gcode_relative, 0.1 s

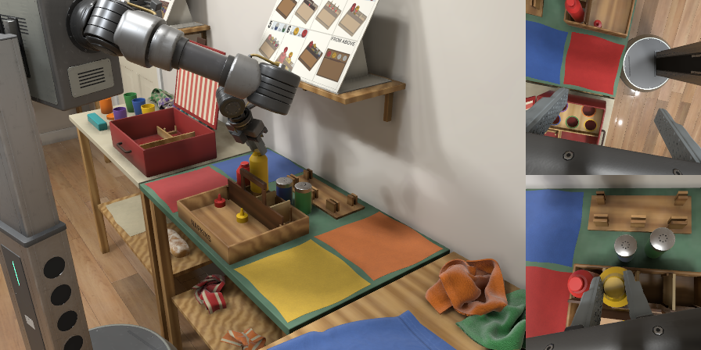R 465 -328 211, 50 -1 -86, -1 -100 1, 27. L 371 16 475, -5 -17 -98, -95 30 0, 110. Base. Camera -640 -1296 842, 68 59 -44, 64 -77 -3

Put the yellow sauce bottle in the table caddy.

T1 G91 G1 X-0.5 Y-0.1 Z-8.0 A0.0 B0.0 C0.0 S20.6
